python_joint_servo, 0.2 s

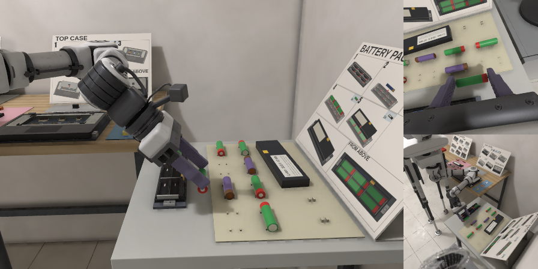R joints -63 89 91 139 135 83 -82, 710 -26 70, 69 5 -72, 6 -100 0, 64. Torso joints 612. Camera 739 -548 340, -5 93 -35, 100 4 -2
arm.servo_j([-1.100, 1.549, 1.590, 2.425, 2.353, 1.450, -1.434])
arm.gripper.move(0.064)
torso.move(0.612)

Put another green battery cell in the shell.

arm.servo_j([-1.224, 1.553, 1.558, 2.462, 2.203, 1.424, -1.344])
arm.gripper.move(0.059)
